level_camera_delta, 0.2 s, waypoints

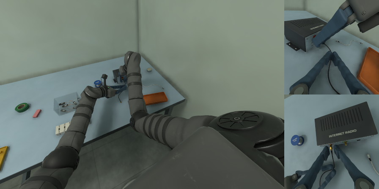R -142 529 657, -36 85 37, 88 18 44, 15. L -128 550 593, 62 40 67, 77 -14 -63, 0. Camera 577, 0 72 69, 100 0 0

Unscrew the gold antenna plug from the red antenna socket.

R500500501481500539500 L500500500500500500501
